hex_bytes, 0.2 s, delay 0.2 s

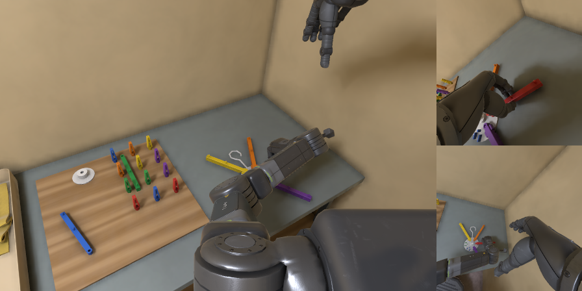R 206 236 537, 0 100 -1, -2 1 100, 96, tips 15 -12 123, 21 106 124, 4 106 125, -13 107 122, -28 104 102. L 248 719 673, 3 100 4, 53 2 -85, 10, tips 15 -33 124, 24 -57 125, 6 -57 125, -10 -43 56, -22 -42 51. Base. Camera 741, 3 69 72, 100 -4 0

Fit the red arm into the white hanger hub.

80080080080080080000080080080080080080080080080080080080080080080080280080D8067EB800FFF800800800800800800800800800800800800800800800800800800
